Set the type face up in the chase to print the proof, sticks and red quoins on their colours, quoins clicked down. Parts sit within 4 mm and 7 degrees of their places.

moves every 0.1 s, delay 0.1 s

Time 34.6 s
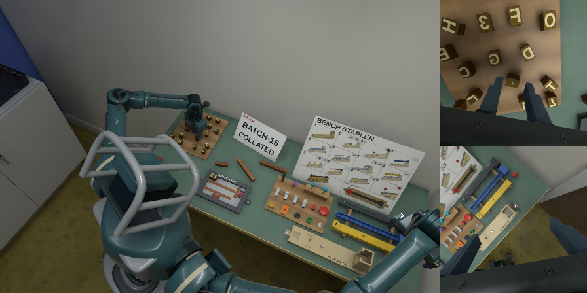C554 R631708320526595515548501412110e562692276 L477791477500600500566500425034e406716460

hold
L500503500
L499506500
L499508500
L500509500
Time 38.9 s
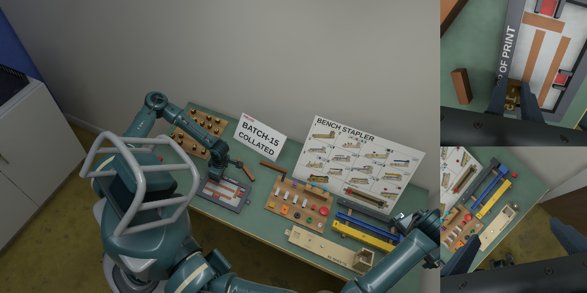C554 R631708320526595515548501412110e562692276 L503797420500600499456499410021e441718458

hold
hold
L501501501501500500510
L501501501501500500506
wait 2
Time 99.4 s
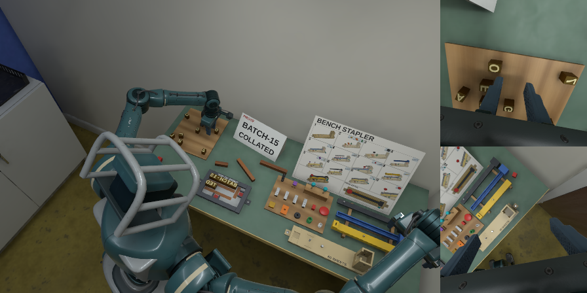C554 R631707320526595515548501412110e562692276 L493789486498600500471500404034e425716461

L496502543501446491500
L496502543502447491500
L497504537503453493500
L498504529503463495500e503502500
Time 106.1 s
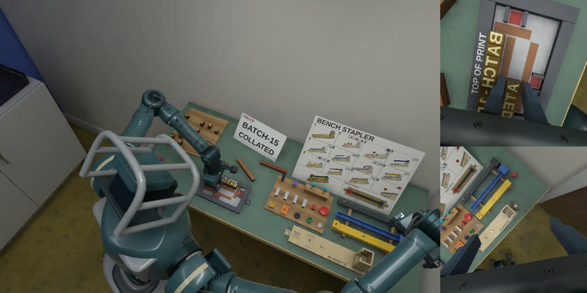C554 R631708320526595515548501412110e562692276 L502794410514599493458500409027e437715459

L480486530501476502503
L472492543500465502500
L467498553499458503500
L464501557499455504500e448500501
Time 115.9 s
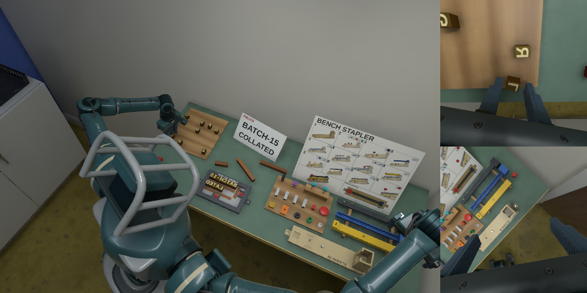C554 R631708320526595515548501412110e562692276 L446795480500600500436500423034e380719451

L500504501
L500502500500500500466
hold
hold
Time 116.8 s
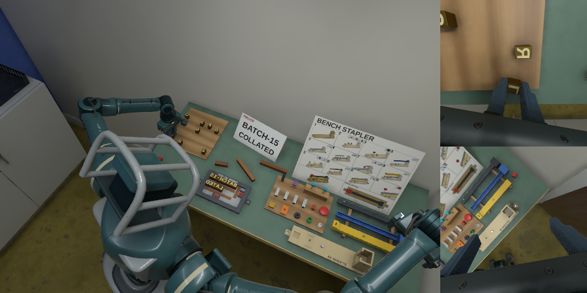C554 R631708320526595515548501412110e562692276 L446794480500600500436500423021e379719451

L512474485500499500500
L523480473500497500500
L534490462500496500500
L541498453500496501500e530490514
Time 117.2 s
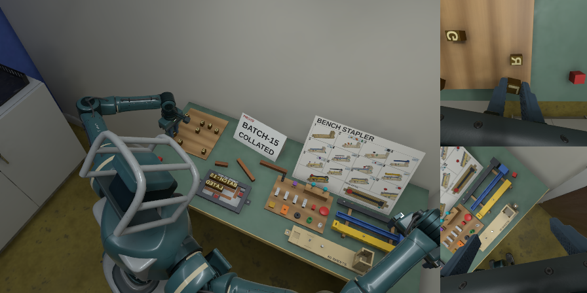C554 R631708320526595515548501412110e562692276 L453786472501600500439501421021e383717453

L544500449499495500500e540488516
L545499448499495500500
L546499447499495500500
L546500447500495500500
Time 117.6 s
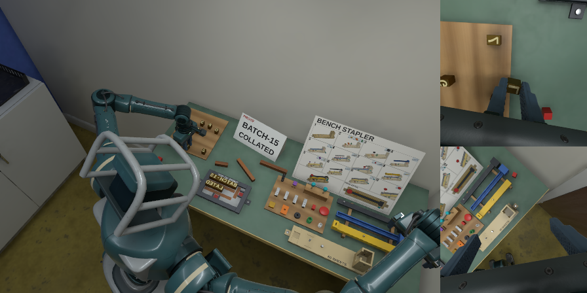C554 R631708320526595515548500412110e562692276 L472786451500600500444500417021e402713459

L546500448500495500500e563491506
L545500448500495499500
L545500448500495499500
L545502448499495500500
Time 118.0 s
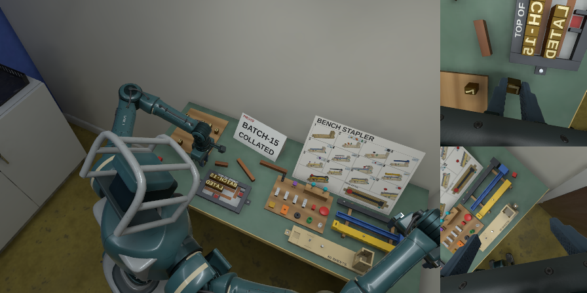C554 R631708320526595515548500412110e562692276 L491786428500600501450501413021e429710460

L543505451499495500500e565501483
L536508459500496500500
L528509468500497499500
L517507482500498499500
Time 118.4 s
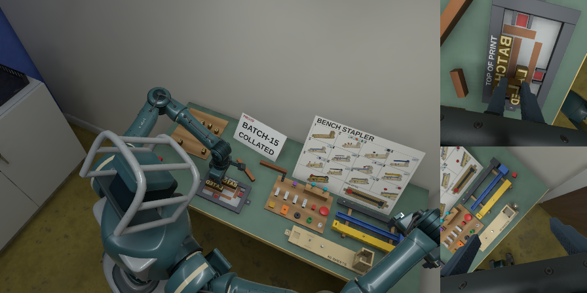C554 R631708320526595515548501412110e562692276 L508788409499600500455500411021e452712453

L508504493
L502502499
hold
hold
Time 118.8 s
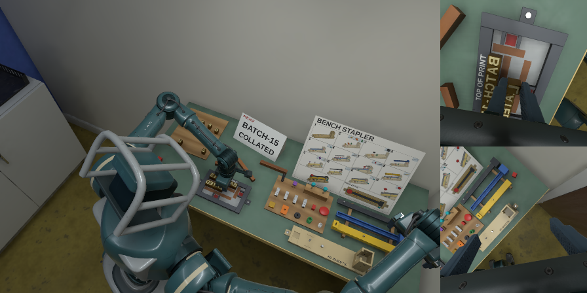C554 R631708320526595515548501412110e562692276 L511790406500600500456500410021e455713452

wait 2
L499501500
L499503500
L499508500
L499511500
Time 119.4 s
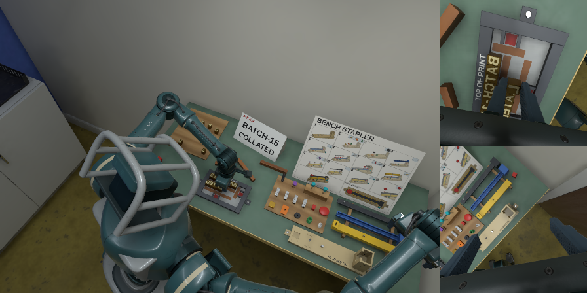C554 R631708320526595515548501412110e562692276 L510791406500600500456500410021e454714452

L499513500
L498512501
L498509501
L499505501
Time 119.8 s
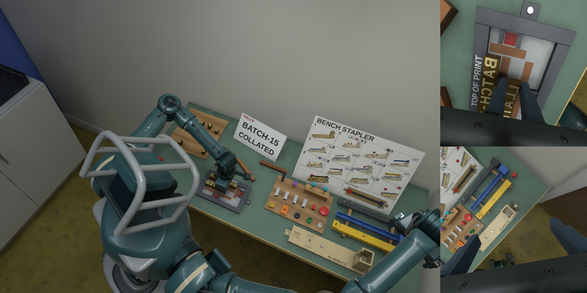C554 R631708320526595515548501412110e562692276 L510796406500600500456500410021e455716452

hold
hold
hold
L500500500500500500510
L500500500500500500506
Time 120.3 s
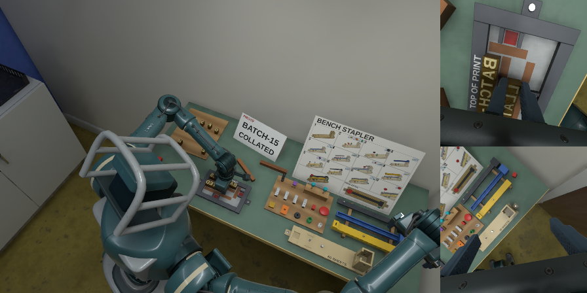C554 R631708320526595515548501412110e562692276 L510797406500600500456500410021e454717452

hold
hold
L500497501
L499490502
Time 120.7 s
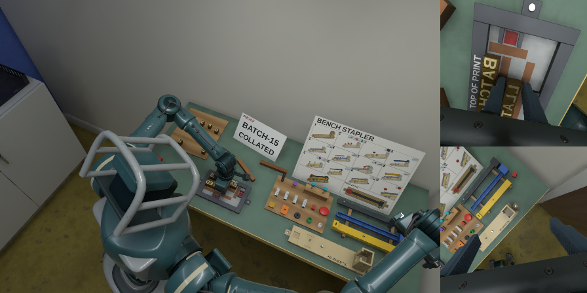C554 R631708320526595515548501412110e562692276 L510796406500600500456500410027e454717452

L499484509
L498481520
L496484537500499500507e474489511
L494491553e469494512
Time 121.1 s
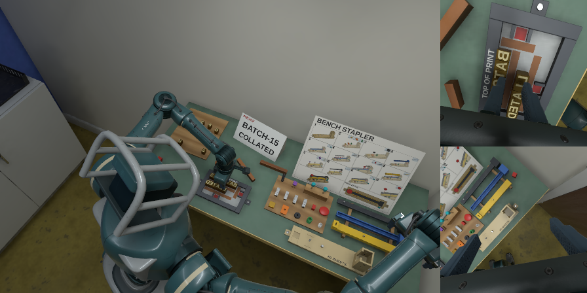C554 R631708320526595515548501412110e562692276 L509790415500600500457500410028e448713455

L493498564500499500500e466499512
L493500567500499500500e468502510
L493500569e473502507
L492500568500499500500e479503505
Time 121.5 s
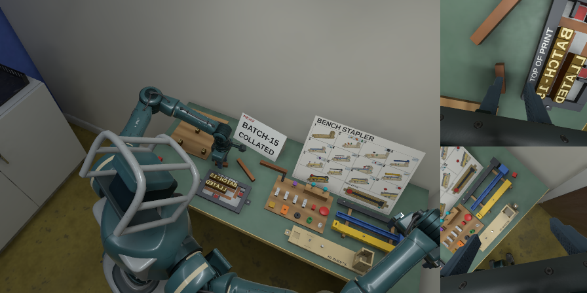C554 R631708320526595515548501412110e562692276 L506789442500600500458500409034e435713459

L493500569500499500500e482505504
L493500568500499500500e490504502
L493502567501499500500
L494503564501499500500
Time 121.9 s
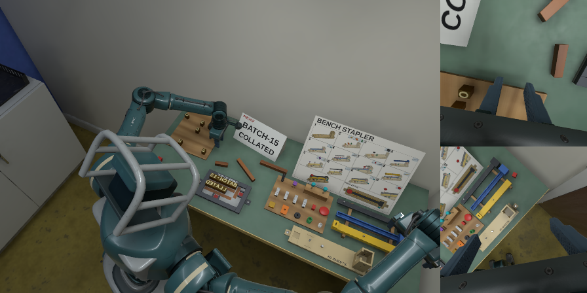C554 R631708320526595515548501412110e562692276 L503789471500600499460500408034e430715460

L495503552
L496504537
L498504521
L500502509
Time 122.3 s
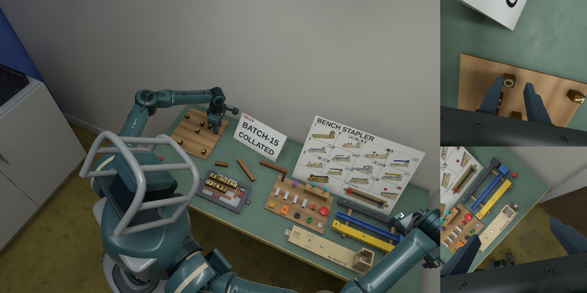C554 R631708320526595515548501412110e562692276 L501791488500600500460499408034e432718460

hold
L501500500500499500500
hold
hold
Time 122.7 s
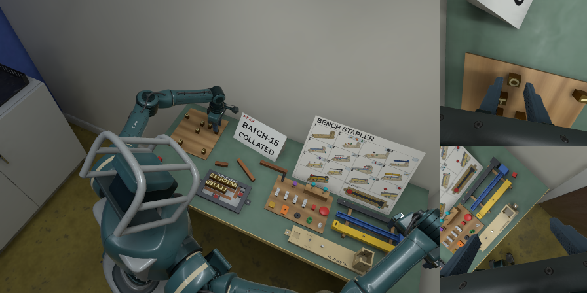C554 R631708320526595515548501412110e562692276 L501791488500600500461500408034e433718460

hold
L499503499500501500500
L499506498
L499509499
L500510500
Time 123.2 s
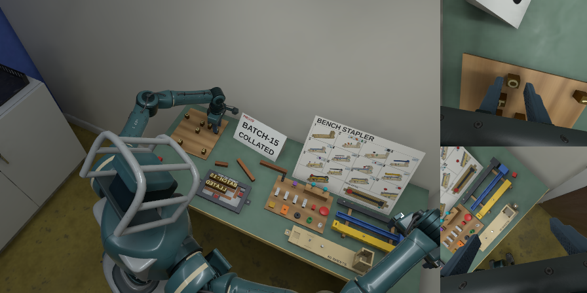C554 R631708320526595515548501412110e562692276 L500793488500600500460499408034e433719460

L501509500
L501507500
L500505500
L500503500500501500466
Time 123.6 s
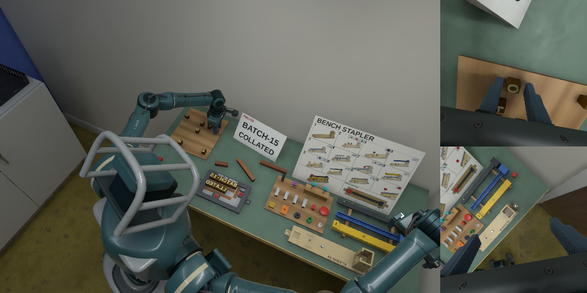C554 R631708320526595515548501412110e562692276 L501796488500600500460500408034e433721460

hold
hold
hold
L500498500
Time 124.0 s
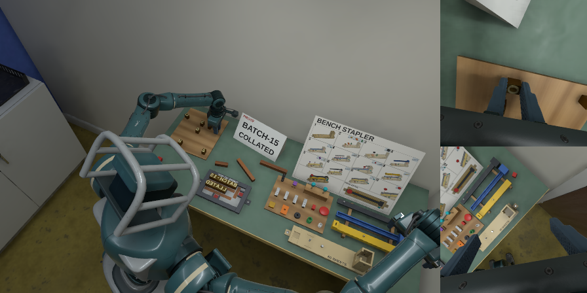C554 R631708320526595515548501412110e562692276 L501797488500600500459499409021e434721460

L500493500e498493500
L500485498e497489500
L501478491
L503474481
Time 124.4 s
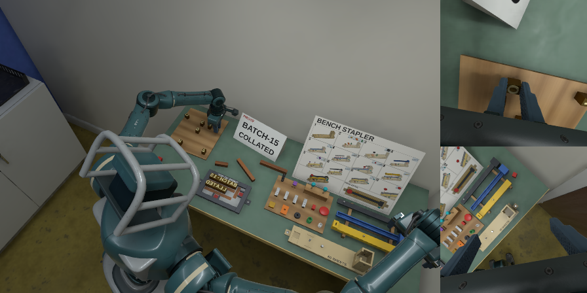C554 R631708320526595515548501412110e562692276 L501791486500600500459500409021e432718460

L505481465
L508491450
L510498439500501500500e501491499
L511499434
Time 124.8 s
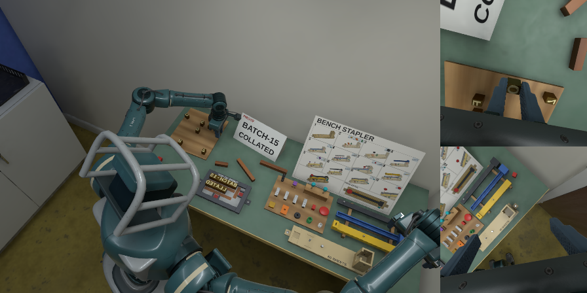C554 R631708320526595515548501412110e562692276 L504786467500600500459500409021e431713460

L511500432
L511500431
L511500432500501500500e524495494
L511500432e530494491
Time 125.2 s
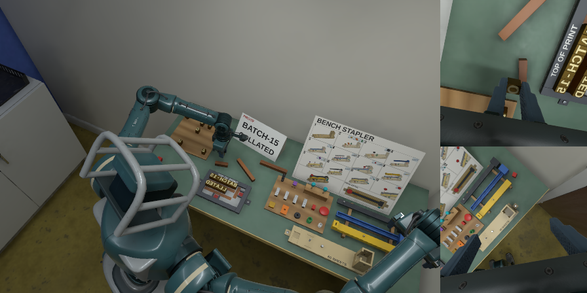C554 R631708320526595515548500412110e562692276 L509786439500600501458501409021e438712458

L511502432499501500500e535497488
L511505434e538501485
L510507443
L507508455500501500500
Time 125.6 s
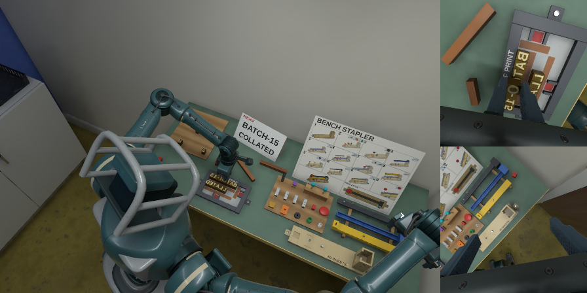C554 R631708320526595515548501412110e562692276 L513788412500600500457500410021e452711453

L505507471
L502504486
L501502496
hold
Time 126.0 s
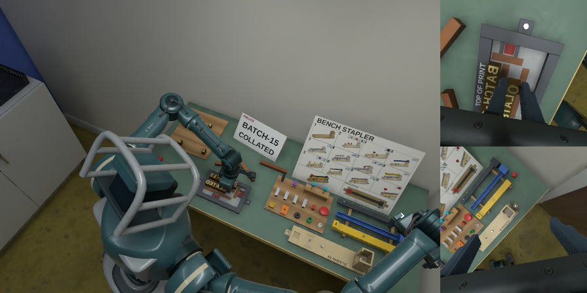C554 R631708320526595515548501412110e562692276 L514790404500600500457500410021e458712450

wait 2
L499501501
L499504501
L499508500
L499511500
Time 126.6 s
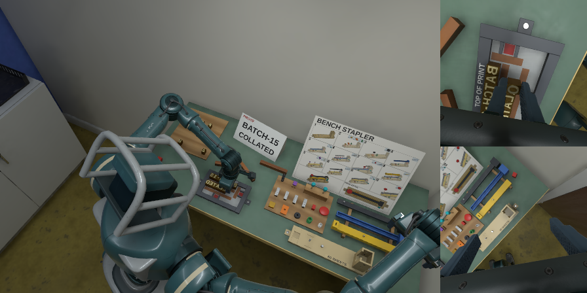C554 R631708320526595515548501412110e562692276 L514791404500600500456500410021e458713450

L498513500
L498512501
L499509501
L499506501
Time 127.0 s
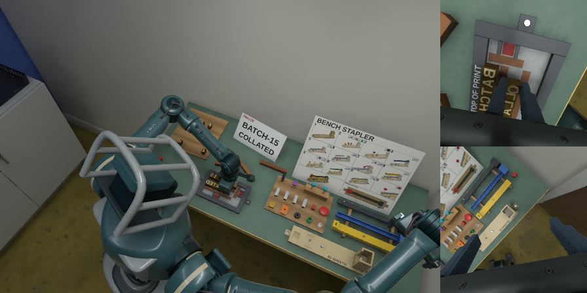C554 R631708320526595515548501412110e562692276 L513796404500600500456500410021e458716450

hold
hold
L500501500500500500510
L500501500500500500506
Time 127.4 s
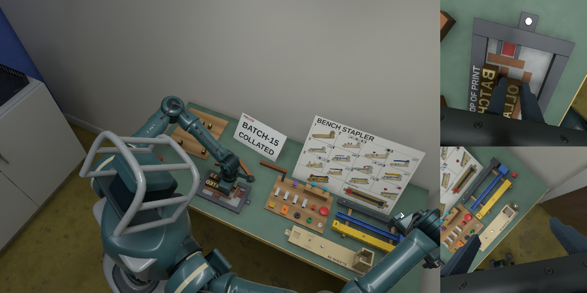C554 R631708320526595515548501412110e562692276 L513797404500600500456500410021e458717450

L500499500
L499493501
L498486504500499500500
L493481513500496500500e486486507
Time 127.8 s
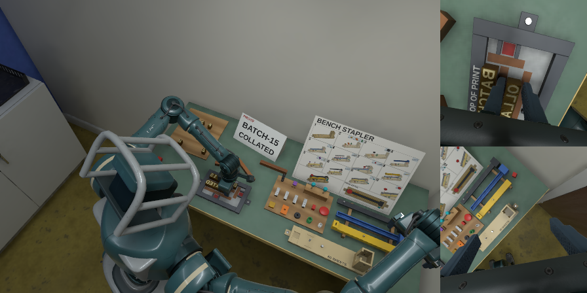C554 R631708320526595515548501412110e562692276 L513796405500600500456500410027e458716450

L487481525500492500507e475487512
L480487541500487500500e463491516
L474495553500483500500e453497518
L471500560500481500500e449499516
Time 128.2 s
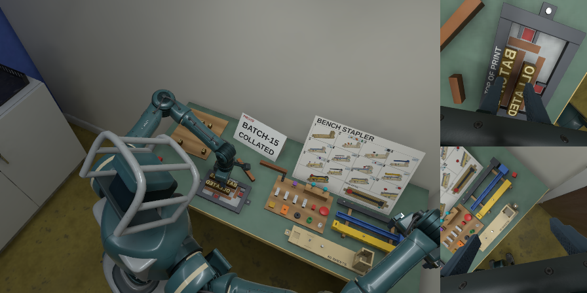C554 R631708320526595515548501412110e562692276 L507789418500600500470500405034e442711457

L470501562500481500500e449500512
L470500563500481500500
L469500563500480500500
L469500563500480500500
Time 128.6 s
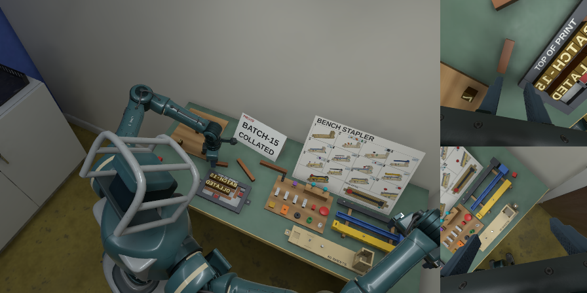C554 R631708320526595515548501412110e562692276 L494789444501600500497500400034e421712461

L469500563500480500500e465504500
L471500562500481500500e471500498
L470500563500481500500
L470500562500481500500
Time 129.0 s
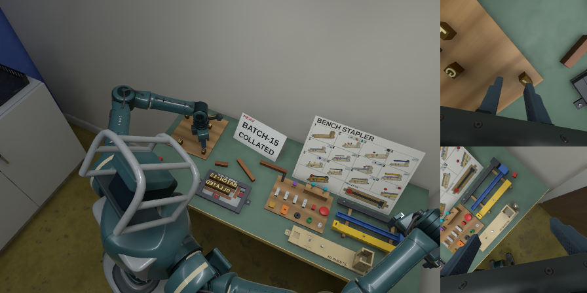C554 R631708320526595515548501412110e562692276 L481789470501600500526500403034e407714460

L470499563500480500500
L469502563500480501500
L470503560500481501500e504503501
L475504552501484500500e508502502
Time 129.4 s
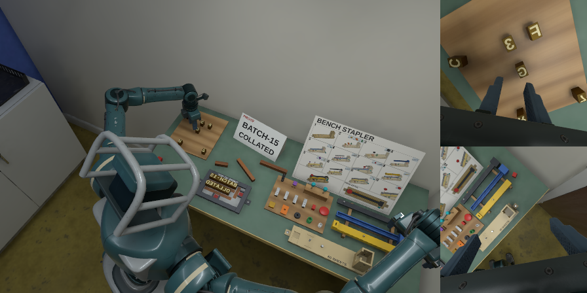C554 R631708320526595515548501412110e562692276 L468789496500600499552499415034e405716460

L481504542501488500500
L488505526501492500500
L495503513501496500500
hold
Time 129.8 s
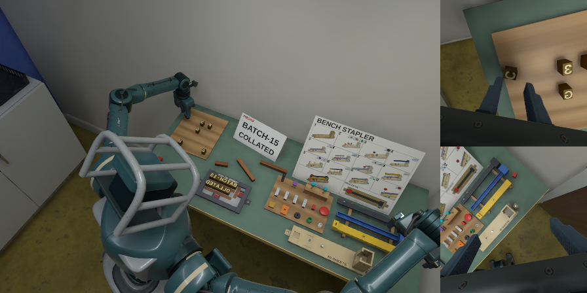C554 R631708320526595515548501412110e562692276 L461791511500600499565499424034e408717460

hold
L501500500
hold
hold
L501503500
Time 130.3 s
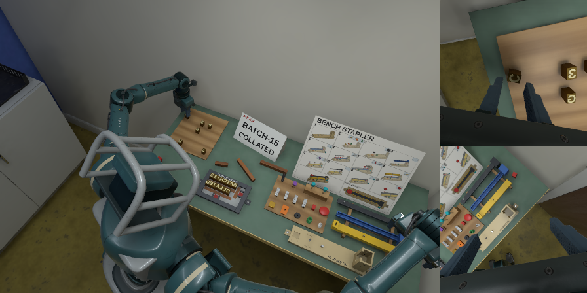C554 R631708320526595515548501412110e562692276 L461791512500600500565500424034e408717460

L501506501
L501508501
L500509500
L500509500
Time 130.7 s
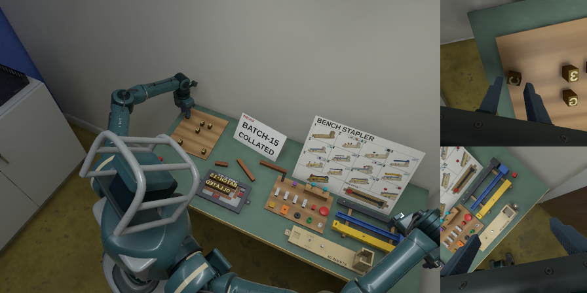C554 R631708320526595515548501412110e562692276 L461794512500600500565500424034e409719461

L500507500
L500504500
L500503500500500500466
hold
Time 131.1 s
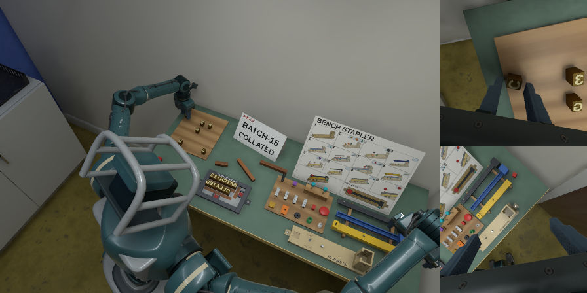C554 R631708320526595515548501412110e562692276 L461796512500600500565500424034e410719461

hold
hold
L500499500
L500493500
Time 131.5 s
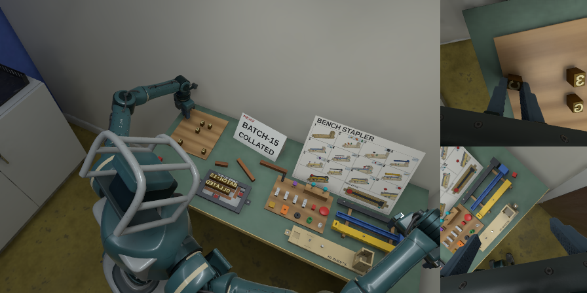C554 R631708320526595515548501412110e562692276 L461797512500600500565500424021e410720461

L500485499500501500500
L503477493500506500500
L507474486500515500500
L513481474500529500500e490490498
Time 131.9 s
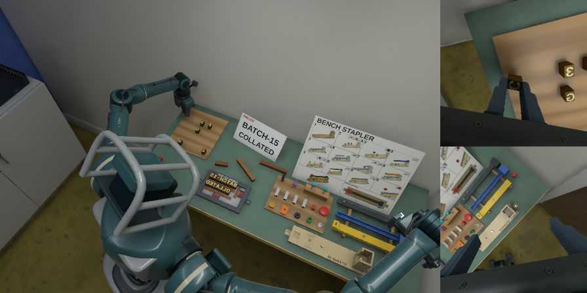C554 R631708320526595515548501412110e562692276 L462790510500600500560500420021e408718460

L519491463500541500500e494491499
L524497455500550500500
L526499451500555500500
L525500450500557500500
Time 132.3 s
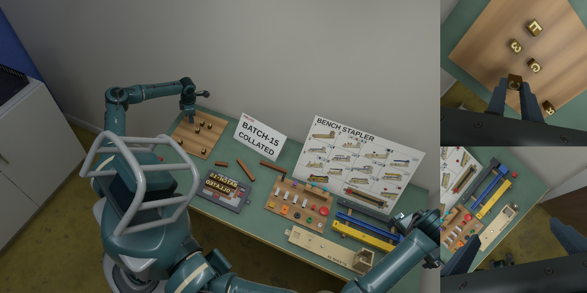C554 R631708320526595515548501412110e562692276 L472786492500600500493500400021e405714460

L526500449501558500500e508496501
L526500449501557500500
L526500449500557500500
L526500449500557501500
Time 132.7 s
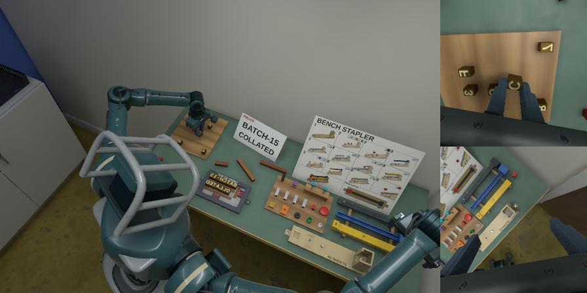C554 R631708320526595515548501412110e562692276 L482786471500600500422501438021e409713460

L526500450500557500500e526495501
L526499450500557500500
L526499450500557500500
L526500450500557500500
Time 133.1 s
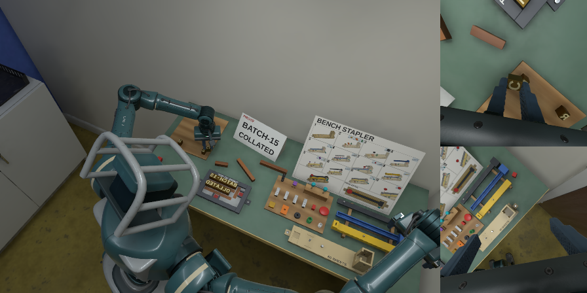C554 R631708320526595515548501412110e562692276 L493786450500600500401500515021e421712461

L526501450500558500500e539498496
L526500450500557500500e540497494
L526500449500557500500e542498491
L526500450500557500500e543501488
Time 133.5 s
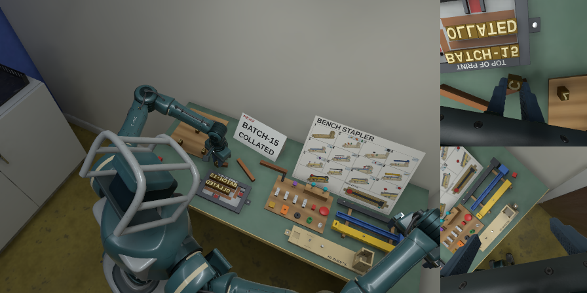C554 R631708320526595515548501412110e562692276 L504786429500600500445500583021e437711458

L527501450500557500500e544501485
L525504452500554500500e542503483
L523507456500550500500e538504482
L518508466500539500500
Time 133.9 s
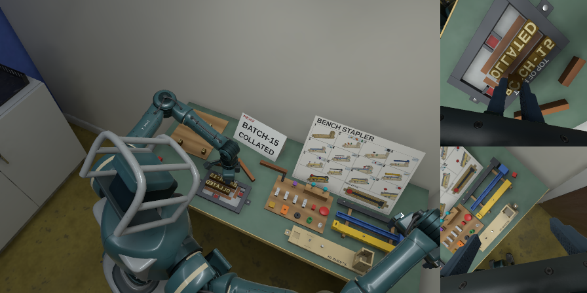C554 R631708320526595515548501412110e562692276 L515788409500600500519500598021e455713451

L512507477500527500500
L506505489499514500500
hold
hold
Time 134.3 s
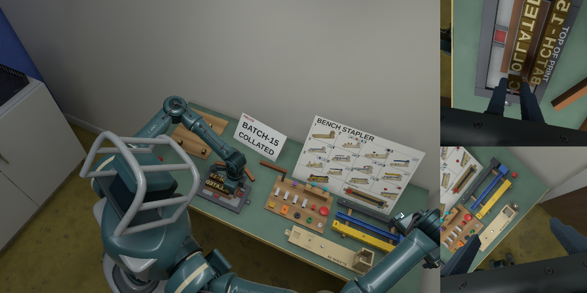C554 R631708320526595515548501412110e562692276 L518790402500600500544500590021e461715448

hold
hold
L499502500
L499504500
L499508500
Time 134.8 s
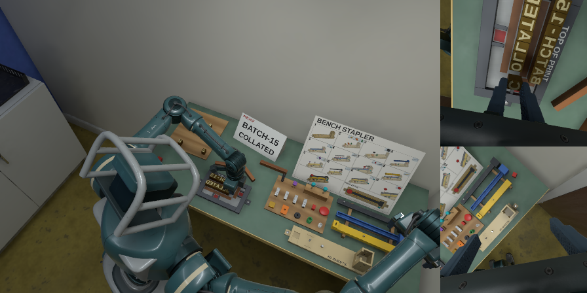C554 R631708320526595515548501412110e562692276 L518790402500600500543500590021e461715448

L500511500
L499513500
L498513500
L498509501
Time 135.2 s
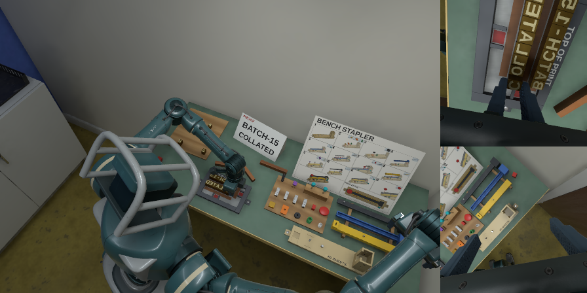C554 R631708320526595515548501412110e562692276 L517795402500600500543500590021e461718448

L499506501
hold
hold
L500501500500501500510
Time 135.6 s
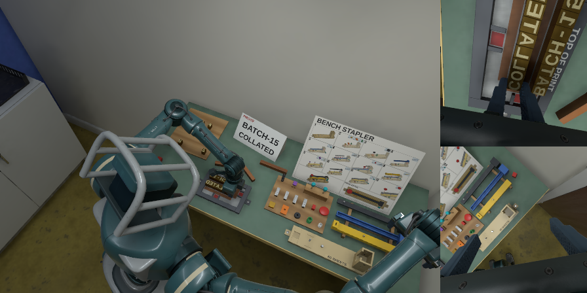C554 R631708320526595515548501412110e562692276 L517797403500600500543500590021e461719448

L500501500500501500506
hold
hold
L500499500
L500493500500499499500
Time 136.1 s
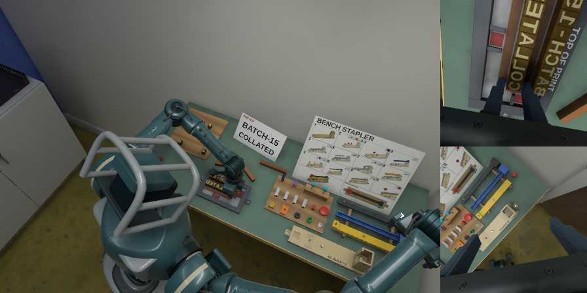C554 R631708320526595515548501412110e562692276 L517797403500600500544500590027e461719448

L500485501500496499500
L502472502500487500500
L505462503500476500500e499479499
L509462505500463500500e500478498
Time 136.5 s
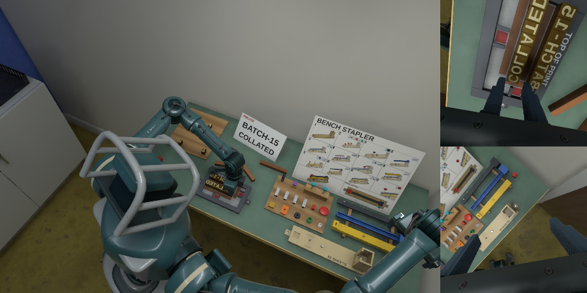C554 R631708320526595515548501412110e562692276 L518787403500600500527500596027e460713449

L511470507500453500500e501482497
L511483508499446500500e502489497
L512493508499443500500e504493496
L512499508500442500500
